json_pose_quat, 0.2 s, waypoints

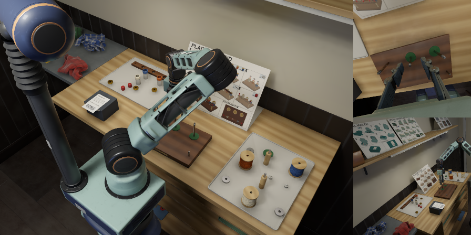R 457 121 128, 0 0 -100, 6 -100 0, 55. Base. Camera -345 -496 1103, 56 43 -71, 60 -80 -1
{"arm": {"position": [0.457, 0.121, 0.128], "rotation": [0.002, -1.000, -0.030, -0.002], "gripper": 0.055}, "base": [0.000, 0.000, 0.000]}

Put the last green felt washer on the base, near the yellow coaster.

{"arm": {"position": [0.487, 0.031, 0.158], "rotation": [0.000, -1.000, -0.026, 0.000], "gripper": 0.058}}
